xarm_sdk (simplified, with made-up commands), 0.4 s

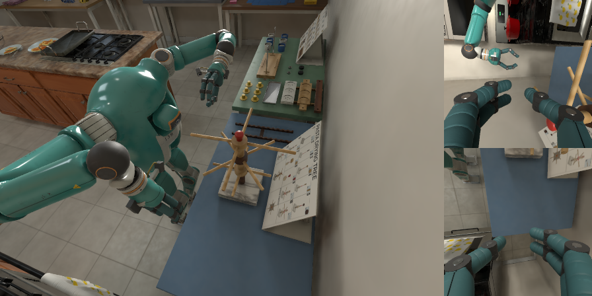R 368 -401 380, 18 1 -98, 98 0 18, 34, tips 0 -26 146, 12 25 146, -12 25 147. L 360 -24 464, 1 -97 -26, 1 26 -97, 18, tips 0 18 146, 12 -17 147, -12 -17 147. Base. Camera 624 -547 902, -27 58 -77, 95 30 -10
right.set_servo_cartesian([367.5, -400.5, 379.5, 169.6, -0.4, 89.9])
right.set_gripper_position(227)
right.move_thumb(0.0, -26.1, 145.7)
right.move_index(11.5, 24.6, 146.3)
right.move_middle(-11.5, 24.9, 146.8)
left.set_servo_cartesian([359.8, -24.1, 463.6, -104.8, 0.6, -179.7])
left.set_gripper_position(122)
left.move_thumb(0.0, 18.0, 145.8)
left.move_index(11.5, -17.2, 146.6)
left.move_middle(-11.5, -17.2, 146.5)
base.move(0.0, 0.0, 0.0)

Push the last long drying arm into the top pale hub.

finish()
